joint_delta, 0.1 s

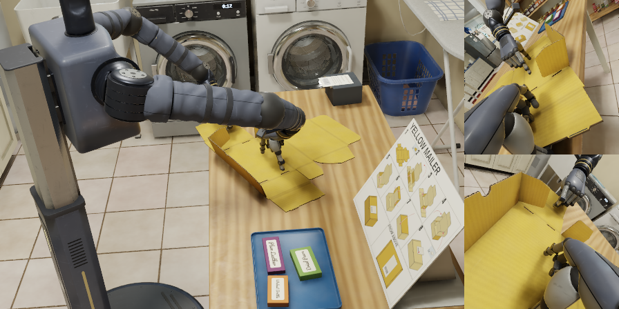R joints 73 19 -113 60 -46 37 104, 556 -40 13, 0 1 -100, 3 100 1, 72, tips 15 -14 122, 15 103 124, 6 43 74, -10 40 66, -21 39 60. L joints 75 41 -124 65 -10 44 65, 526 221 12, 2 -19 -98, -9 98 -19, 33, tips 16 -14 110, 15 -80 111, 6 -43 74, -10 -40 66, -21 -39 60. Torso joints 756. Base. Camera -311 -1394 1084, 39 74 -55, 86 -51 -7

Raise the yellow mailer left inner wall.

R483491503475501506484485t498506501i501488502m500500500r500500501l500500500 L527500491529492486527499t500499500i500500499m500501500r500500500l500500500 T499 B500500500
